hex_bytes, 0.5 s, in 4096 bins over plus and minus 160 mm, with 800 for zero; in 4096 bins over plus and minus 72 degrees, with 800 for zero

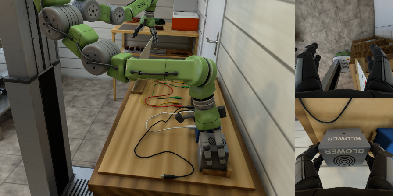R 215 465 617, 29 96 -3, 10 0 99, 109, tips 18 -62 147, 18 62 147, -18 62 147, -18 -62 147. L -3 367 1618, -12 98 15, 91 17 -37, 126, tips 18 74 147, 18 -74 147, -18 -74 147, -18 74 147. Base. Camera 535, 1 44 90, 100 -3 0

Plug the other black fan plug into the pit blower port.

823806697800800800239800800800800800800800800800800800800800800800800800800000800800800800800800800800800800800800800800800
